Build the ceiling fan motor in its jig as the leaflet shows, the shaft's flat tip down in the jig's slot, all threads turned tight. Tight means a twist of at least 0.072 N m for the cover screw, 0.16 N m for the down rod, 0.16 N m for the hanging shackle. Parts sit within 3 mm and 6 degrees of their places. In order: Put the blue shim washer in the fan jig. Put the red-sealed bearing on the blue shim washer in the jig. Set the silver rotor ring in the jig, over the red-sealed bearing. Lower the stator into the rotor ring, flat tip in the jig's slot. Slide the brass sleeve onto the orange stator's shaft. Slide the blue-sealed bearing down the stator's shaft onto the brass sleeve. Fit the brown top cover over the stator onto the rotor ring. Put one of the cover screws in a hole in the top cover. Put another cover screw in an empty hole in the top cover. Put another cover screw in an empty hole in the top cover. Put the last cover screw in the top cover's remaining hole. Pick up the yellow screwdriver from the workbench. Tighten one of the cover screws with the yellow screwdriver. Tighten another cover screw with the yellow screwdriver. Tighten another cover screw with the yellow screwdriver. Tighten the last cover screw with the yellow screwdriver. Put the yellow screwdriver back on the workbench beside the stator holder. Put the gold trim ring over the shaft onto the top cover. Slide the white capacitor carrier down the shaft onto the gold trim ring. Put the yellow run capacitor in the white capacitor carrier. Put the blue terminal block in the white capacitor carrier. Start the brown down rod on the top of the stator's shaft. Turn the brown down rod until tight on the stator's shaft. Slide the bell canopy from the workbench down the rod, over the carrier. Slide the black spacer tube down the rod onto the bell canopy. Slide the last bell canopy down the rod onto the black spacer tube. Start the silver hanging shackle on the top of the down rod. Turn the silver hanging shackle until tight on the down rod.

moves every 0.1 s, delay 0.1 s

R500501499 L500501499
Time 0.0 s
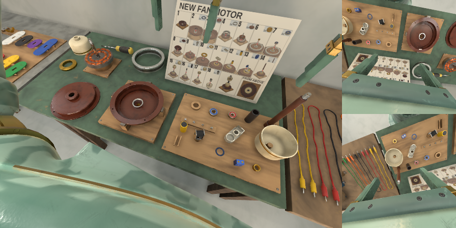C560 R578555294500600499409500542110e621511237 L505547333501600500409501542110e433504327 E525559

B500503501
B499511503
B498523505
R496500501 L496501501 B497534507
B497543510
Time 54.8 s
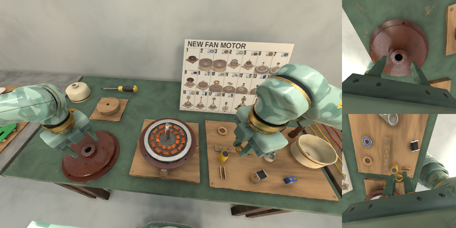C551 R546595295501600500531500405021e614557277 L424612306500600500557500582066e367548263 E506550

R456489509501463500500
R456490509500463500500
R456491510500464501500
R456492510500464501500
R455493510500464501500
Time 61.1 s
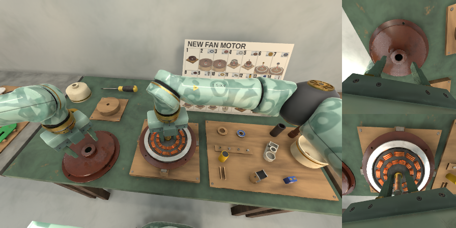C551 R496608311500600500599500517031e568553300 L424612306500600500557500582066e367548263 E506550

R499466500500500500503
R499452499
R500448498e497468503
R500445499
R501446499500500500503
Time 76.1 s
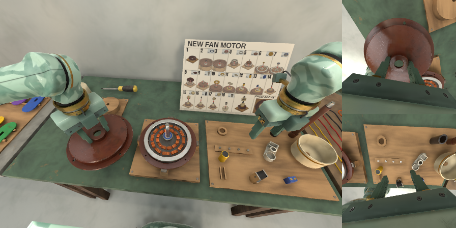C551 R568592305500600500599500517060e627540263 L443594308500600500566500575047e377546281 E506550

L533470503501505500500
L533470502501505500500
L533471502500504500500
L534472503500504500500
L537476503500504499500
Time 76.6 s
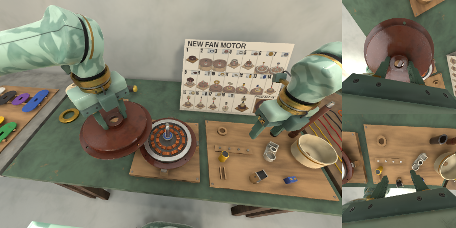C551 R568592305500600500599500517060e627540263 L461578310500600500572500570047e391536296 E506550

L539483503500505499500
L541496502500505500500
L542508503501504500500
L540518503501504499500
L537524503500505499500
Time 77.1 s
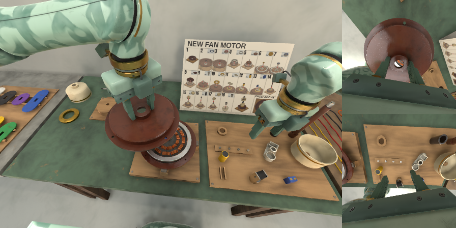C551 R568592305500600500599500517060e626540263 L481572312500600500577500564047e411530307 E506550

L530530502500505499500
L524534501500504499500
L513526501
L504514500501501500500
L499505500
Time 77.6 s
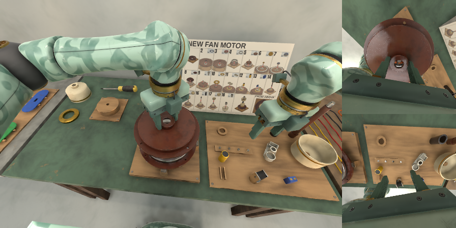C551 R568592305500600500599500517060e626540263 L495586313500600500581500558047e424540311 E506550

hold
hold
hold
L500511499499500499500
L500522499498500499500e499521498
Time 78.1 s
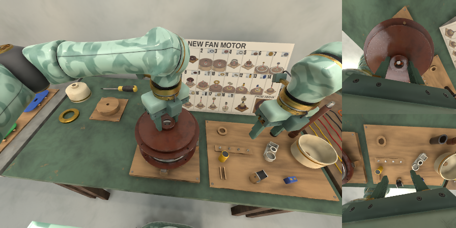C551 R568592305500600500599500517060e626540263 L495588313500600501582499558047e424541311 E506550

L500529499
L500529499
L500525499
L500518499
L500509499
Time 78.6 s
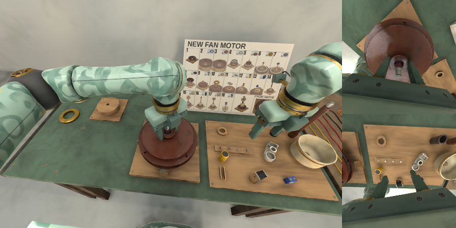C551 R568592305500600500599500517060e626541263 L495602313501600499582500558047e424553310 E506550

hold
L500500500
hold
L500500500
L500504500
L500507500
L500506500
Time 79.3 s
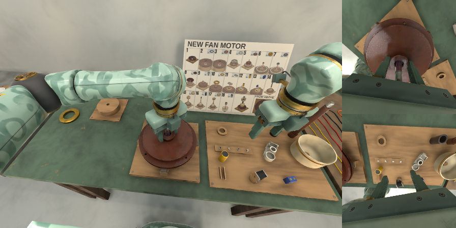C551 R568592305500600500599500517060e626541264 L495604313501600499581500558047e424555309 E506550

hold
hold
L500501500500500500515
hold
hold
hold
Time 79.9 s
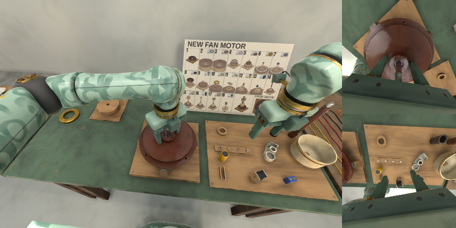C551 R568592305500600500599500517060e626541263 L496605313501600499581500558062e423556309 E506550

hold
hold
R484516503500513500483 L499486500
R469531506501526500466 L499469500
R461538507500532500500 L499457500
R461538507501532501500 L495455500500500501500e499464504
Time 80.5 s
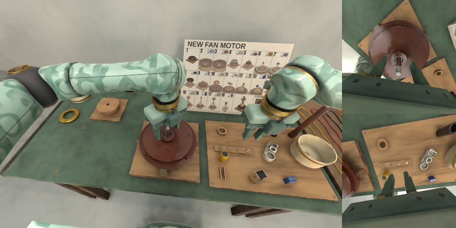C551 R560600307501600500600499494026e623545269 L495597313501600499582499558062e423551310 E506550

R463540506501532501500 L481462501
R468539505501530500500 L466475502
R480524503500520500500 L454488504
R492509501 L449497504500500500497
R499501500 L448501504
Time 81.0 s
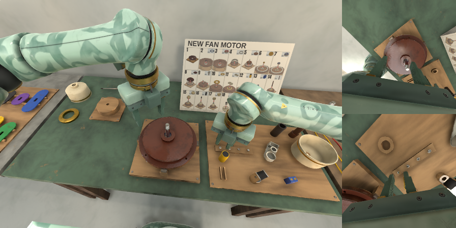C551 R545616309500600499586499449026e611559279 L481581314501600500582499558060e412538308 E506550

L447502504
L447503504
L447503504
L448504504
L448506504
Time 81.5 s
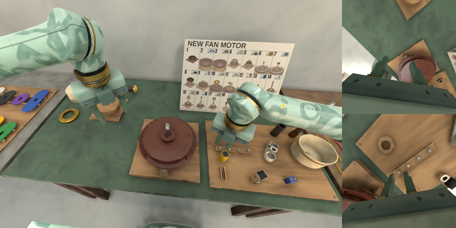C551 R545616309500600500586500450026e610560279 L453582316501600500582499558059e388540294 E506550

L449511504
L450516504
L452522504
L458524504501500500500
L473517502
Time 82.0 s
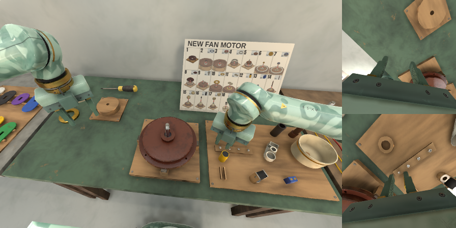C551 R545616309500600500586500450026e610560279 L427589318501600500582500558059e373544275 E506550

hold
hold
hold
hold
hold
R501510502500500500494
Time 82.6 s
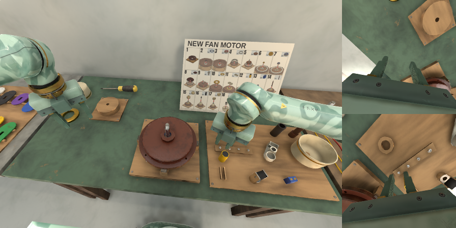C551 R545616309500600500586500450026e610560279 L423592319501600500582499558059e370545270 E506550

R502519504
R502520503 L500501500
R501514501
R501508499501500500500
hold
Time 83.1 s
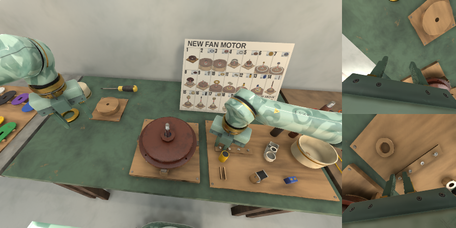C551 R545622310500600500586500450020e610563278 L423592319501600500582499558059e370545270 E506550

hold
hold
R499500500500500500480
hold
R500501500
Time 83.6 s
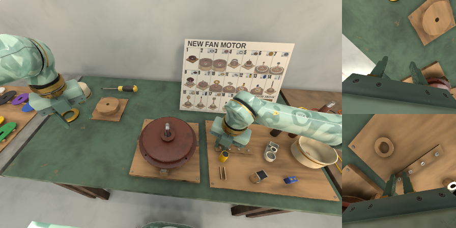C551 R545623310500600500586500450008e610563278 L423592319501600500582499558059e370545270 E506550

hold
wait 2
R499487500500502500500
R496474501500504500500
R485469506500506500500
R474472512500509500500
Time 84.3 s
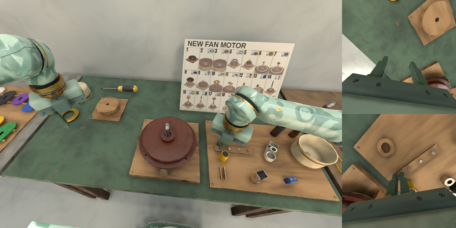C551 R545617310500600500585500447008e610561279 L423592319501600500582499558059e370545270 E506550

R465477516500510500500
R461481518500511500500
R460483518500511500500
R460484518500511500500
R460486518501510501500
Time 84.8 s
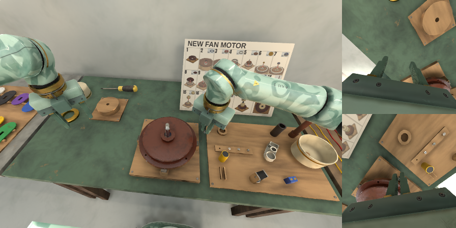C551 R525604319501600500573499432008e590555294 L423592319501600500582499558059e370545270 E506550

R463488517501510501500
R476496511501507501500
R490503504
R499505500500501500500
hold
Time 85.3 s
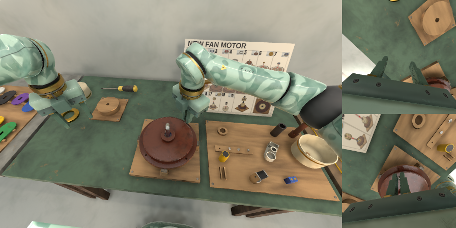C551 R513601325500600500564500424008e579554297 L423592319501600500582499558059e370545270 E506550

hold
hold
R505509503
R509518507
R507522506
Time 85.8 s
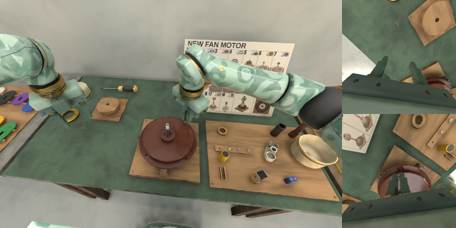C551 R514604326500600500564500423008e580556297 L423592319501600501582499558059e370545270 E506550

R503519502
R500512500
hold
hold
hold
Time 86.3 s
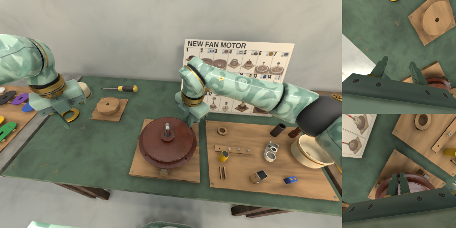C551 R515610327501600500564500423008e580559296 L423592319501600501582499558059e370545270 E506550

R500502500
R500504500501500500511
R500504500
hold
hold
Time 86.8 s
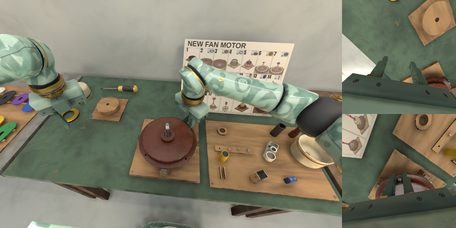C551 R515610327500600500564500423019e580559296 L423592319501600500582499558059e370545270 E506550

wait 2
R503488498500493500500
R509477495500484500504
R524483488500474500500
R537500480500467500500
R544510477500463500500
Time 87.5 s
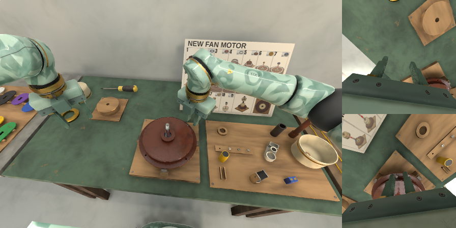C551 R520604325500600500579500438023e586554296 L423592319501600500582499558059e370545270 E506550

R545514476499462500503
R545515476499462499500
R544516477499463499500
R542518478500463499500
R537520481500465500500
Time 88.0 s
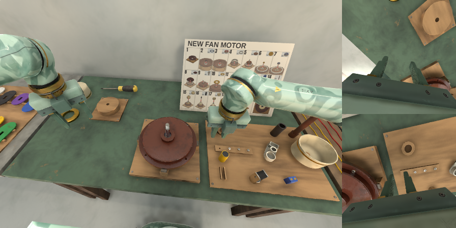C551 R543610313500600500600500501026e608551283 L423592319501600500582499558059e370545270 E506550

R523514488500478500500
R509506495499491500500
hold
hold
R499509503500501499494
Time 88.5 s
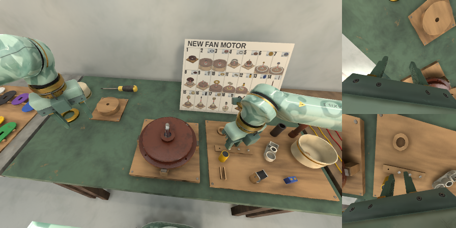C551 R553616308499600500594501535026e617551275 L423592319501600500582499558059e370545270 E506550

R498518505
R498519504
R500513502
R500507500
hold
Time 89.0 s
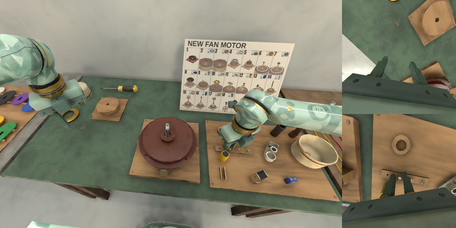C551 R552622309500600500594500534020e615554276 L423592319501600500582499558059e370545270 E506550

hold
R500501500500500500480
hold
hold
hold
